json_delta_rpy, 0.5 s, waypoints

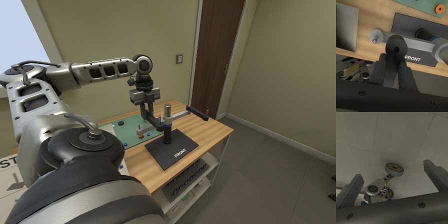R 101 -499 792, 0 0 -100, -87 -50 0, 110. L 259 469 1036, 0 0 -100, 100 4 0, 21. Base. Head 55 30. Camera 92 74 1295, 50 71 -50, 82 -57 0

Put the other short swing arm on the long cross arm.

{"right": {"position": {"x": 0.0, "y": -0.1, "z": -0.1}}, "left": {"position": {"x": -33.3, "y": -10.6, "z": -6.6}, "rotation": {"roll": -0.2, "pitch": 0.3, "yaw": 0.8}, "grip": 0.00}, "base": {"forward": 0.2, "left": 0.0, "turn_left": 0.0}}
